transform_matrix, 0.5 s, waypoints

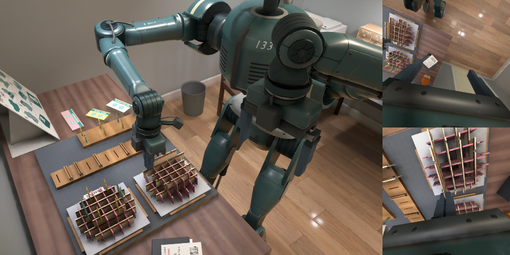R 435 -62 111, 7 -2 -100, 16 99 -1, 2. L 395 284 383, 0 0 -100, 0 100 0, 110. Base. Camera 778 477 771, -53 -56 -64, -73 69 0
right matrix: -0.984 0.162 0.074 0.435 0.161 0.987 -0.019 -0.062 -0.076 -0.007 -0.997 0.111; gripper: 0.002
left matrix: -1.000 -0.001 0.000 0.395 -0.001 1.000 -0.001 0.284 0.000 -0.001 -1.000 0.383; gripper: 0.110
base: 0.000 0.000 0.000

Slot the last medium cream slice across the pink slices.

right matrix: -0.984 0.163 0.068 0.436 0.162 0.987 -0.009 -0.062 -0.068 0.002 -0.998 0.098; gripper: 0.000
left matrix: -1.000 -0.001 0.000 0.395 -0.001 1.000 -0.001 0.284 0.000 -0.001 -1.000 0.382
